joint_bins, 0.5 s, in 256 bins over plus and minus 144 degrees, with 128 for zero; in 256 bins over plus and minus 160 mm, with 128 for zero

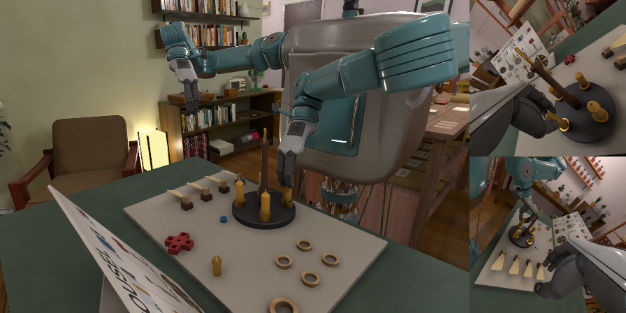R joints 59 73 -36 120 103 -75 -22, 407 -268 230, 0 0 -100, 42 91 0, 35, tips 15 22 124, 21 72 125, 4 72 125. L joints 98 8 -109 128 57 -106 144, 354 40 96, 0 0 -100, -92 -38 0, 10, tips 16 -33 124, 24 -58 125, 6 -58 125. Torso joints 299. Base. Camera 842 393 382, -63 -69 -36, -74 68 -2

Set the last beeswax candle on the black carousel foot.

128 128 128 128 128 128 128 94 128 128 128 128 128 128 128 128 128 126 128 125 127 125 129 128 0 129 126 126 128 129 127 127 129 127 128 128 128 128
